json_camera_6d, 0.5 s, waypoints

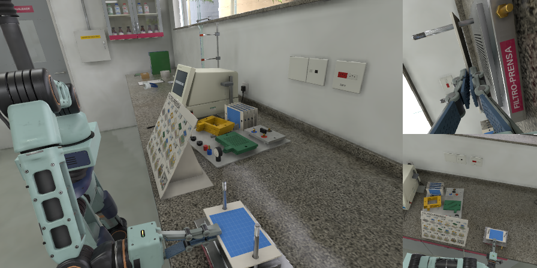R 25 229 510, 94 -10 31, -2 92 38, 2. Base. Camera 498, -7 -91 -41
{"arm": {"position": [0.025, 0.229, 0.510], "rotation": [0.327, 0.366, -0.871, -0.024, 0.925, 0.380], "gripper": 0.002}, "base": [0.000, 0.000, 0.000]}

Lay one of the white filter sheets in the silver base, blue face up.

{"arm": {"position": [0.025, 0.248, 0.518], "rotation": [0.319, 0.368, -0.873, -0.036, 0.926, 0.377], "gripper": 0.000}, "base": [0.000, 0.000, 0.000]}
